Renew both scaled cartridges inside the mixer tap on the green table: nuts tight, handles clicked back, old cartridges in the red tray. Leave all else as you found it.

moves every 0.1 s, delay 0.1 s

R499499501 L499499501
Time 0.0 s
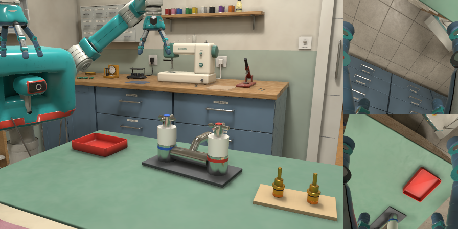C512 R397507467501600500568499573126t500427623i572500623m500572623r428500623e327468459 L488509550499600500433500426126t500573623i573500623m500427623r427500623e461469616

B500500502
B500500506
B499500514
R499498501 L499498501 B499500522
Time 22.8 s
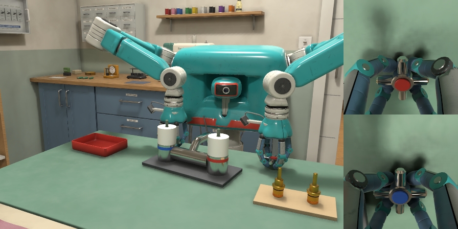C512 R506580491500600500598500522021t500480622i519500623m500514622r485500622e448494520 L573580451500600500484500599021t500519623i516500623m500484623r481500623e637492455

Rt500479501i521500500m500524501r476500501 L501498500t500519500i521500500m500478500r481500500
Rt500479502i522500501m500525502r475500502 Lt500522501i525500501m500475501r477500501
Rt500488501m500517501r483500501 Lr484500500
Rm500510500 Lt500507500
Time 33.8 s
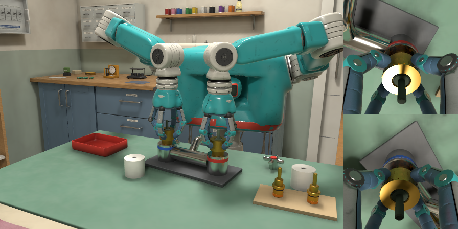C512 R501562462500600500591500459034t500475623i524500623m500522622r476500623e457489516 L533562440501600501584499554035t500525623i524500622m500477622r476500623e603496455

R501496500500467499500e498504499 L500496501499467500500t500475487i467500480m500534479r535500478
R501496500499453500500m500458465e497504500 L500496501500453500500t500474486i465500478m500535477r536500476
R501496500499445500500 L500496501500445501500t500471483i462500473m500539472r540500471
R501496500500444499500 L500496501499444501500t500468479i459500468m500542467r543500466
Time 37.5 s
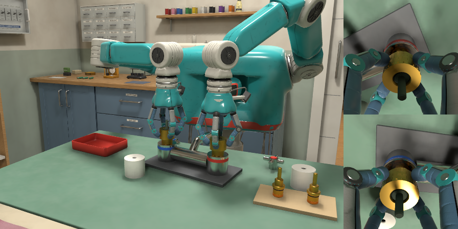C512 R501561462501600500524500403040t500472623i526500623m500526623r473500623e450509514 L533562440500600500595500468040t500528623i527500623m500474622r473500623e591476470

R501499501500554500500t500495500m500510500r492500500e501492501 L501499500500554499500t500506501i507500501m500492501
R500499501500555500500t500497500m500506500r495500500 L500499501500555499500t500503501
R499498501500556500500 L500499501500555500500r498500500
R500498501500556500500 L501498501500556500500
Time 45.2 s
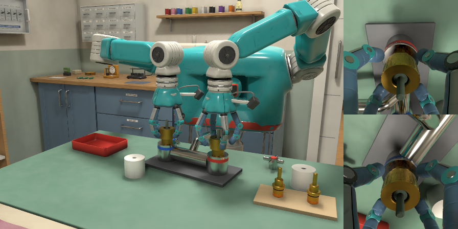C512 R501561462500600500419500442054t500466623i533500623m500533623r466500623e451505514 L534561440500600500505500400054t500534623i534500623m500466623r467500623e598483463

R500499501500555500500 L500499501500555500500e505508494
R500498501500555500500 L500498501500555500500
R500498501500556500500 L500498501500556500500
R500499501500556501500e502492501 L501499501500556500500
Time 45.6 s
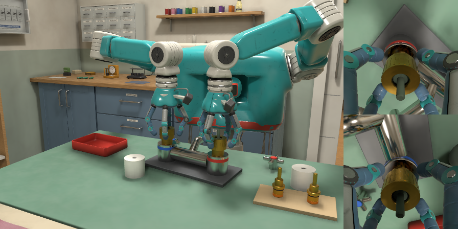C512 R501561462500600500402500521055t500466623i534500623m500535623r466500624e451503515 L534561440500600500429500430055t500534623i535500623m500466623r466500623e600487460

R500499501500556501500 L501499500500556500500
R501497501500555500500 L501499501500555499500
R500498501500555500500 L500498501500555499500
R500499501500556501500 L500498501500555500500e502506497
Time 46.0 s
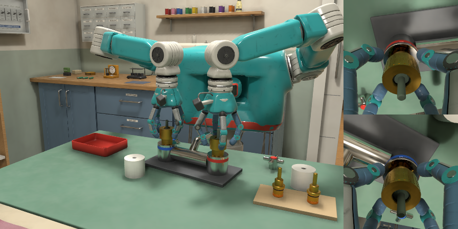C512 R501561462500600500451500587055t500466623i534500623m500535623r466500624e452500515 L534561440500600500400500506055t500534623i535500623m500466623r466500623e602491457

R500498501500556501500 L500499501500555500500
R501498501500555500500e504489501 L500499501500556500500
R500499501500555500500 L500499501500556500500
R500498501500556500500 L501498501500555500500
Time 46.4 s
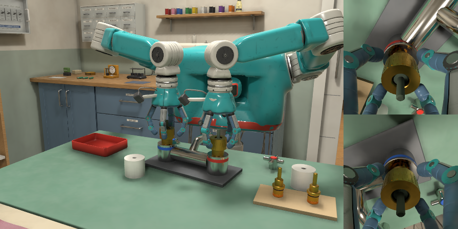C512 R501561462500600500531500595055t500466623i534500623m500535623r466500624e453497515 L534561440500600500438500578055t500534623i535500623m500466623r466500623e603495456

R500498501500555501500 L501498501500555499500
R500498501500555501500 L500499501500556499500
R500499500500556500500 L500499501500556499500
R501499500500556500500 L500499501500555500500e501506498
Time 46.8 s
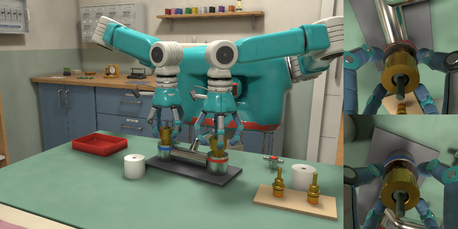C512 R501561462500600500591500541055t500466623i534500623m500535623r466500624e454493516 L534561440500600500516500599055t500534623i535500623m500466623r466500623e604499454

R500498501500552500500 L500498501500552500500
R500498501500545500500 L501498501500545500500
R500499501500527500500 L501499501500527499500
R501498501500509501500
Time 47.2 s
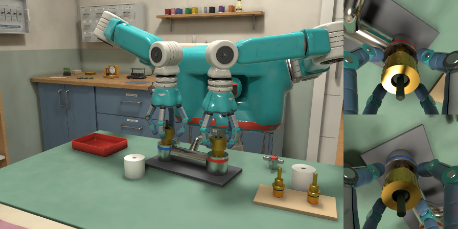C512 R501561462501600500594499465055t500466623i534500623m500535623r466500624e456489516 L534561440500600500580500560055t500534623i535500623m500466623r466500623e605501453

L500498501500502500500
R500499501500500500500 L500498501
hold
L500499501500499500500
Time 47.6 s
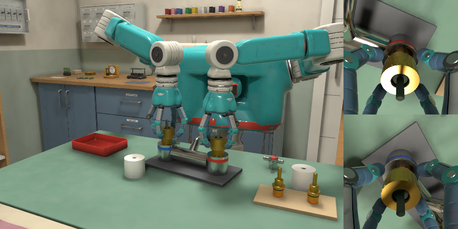C512 R501561462500600500591500458055t500466623i534500623m500535623r466500624e456489516 L534561440500600500585500552055t500534623i535500623m500466623r466500623e605502453

hold
R501498501500501500500t500509500i492500500m500491500r509500500 L501498501500501500500t500491500i492500500m500509500r508500500
R501498501500502500500t500512500i488500500m500487500r513500500 L500498501500503500500t500487500i489500500m500512500r512500500
R500498501500502500500t500509500i491500500m500491500r509500500 Lt500492500i489500500m500511500r512500500
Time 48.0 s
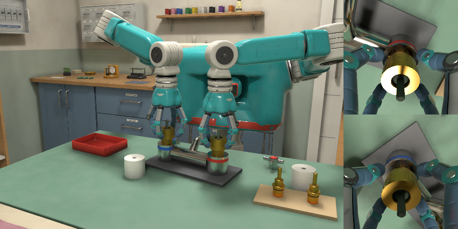C512 R501561462500600500590500457051t500468623i533500623m500533623r467500624e456489516 L534561440500600500585500552051t500532624i533500623m500468623r467500623e605502453

R500499501t500510496i486500495m500486494r515500494 Lt500495500i496500500m500506500r505500500
R500499501500495500500t500521488i471500483m500470482r530500482 L501498500500495500500t500497499m500503499r502500499
R501497501500487500500t500529481i461500472m500460471r540500471 L501498501500487500500t500484493i482500492m500521490r519500491
R501496501500474500500r538500472 L500498501500474500500t500474486i468500481m500535479r533500480
